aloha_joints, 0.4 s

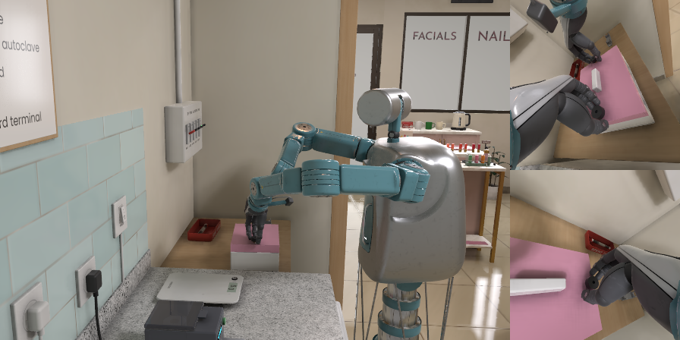R joints 109 16 -112 101 66 -89 123, 516 -92 984, 0 -1 -100, 82 -57 0, 34, tips 15 22 124, 21 71 125, 3 72 126. L joints 109 38 -113 101 100 -36 -7, 502 88 984, 1 1 -100, -42 91 1, 34, tips 15 -22 124, 21 -71 125, 4 -71 125. Torso joints 319. Base. Camera 369 1535 1508, 9 -98 -20, -100 -10 1
[1.894, 0.657, -1.975, 1.762, 1.750, -0.637, -0.127, 0.35, 0.015, -0.022, 0.124, 0.021, -0.071, 0.125, 0.004, -0.071, 0.125, 1.906, 0.282, -1.957, 1.770, 1.154, -1.549, 2.141, 0.36, 0.015, 0.022, 0.124, 0.021, 0.071, 0.125, 0.003, 0.072, 0.126, 0.319, 0.000, 0.000, 0.000]

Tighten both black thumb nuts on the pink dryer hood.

[1.956, 0.617, -2.028, 1.954, 1.093, -0.788, 1.018, 0.36, 0.015, -0.022, 0.124, 0.021, -0.071, 0.125, 0.004, -0.071, 0.125, 1.949, 0.466, -2.006, 1.937, 0.993, -1.206, 1.713, 0.36, 0.015, 0.022, 0.124, 0.022, 0.071, 0.125, 0.003, 0.072, 0.126, 0.318, 0.000, 0.000, 0.000]
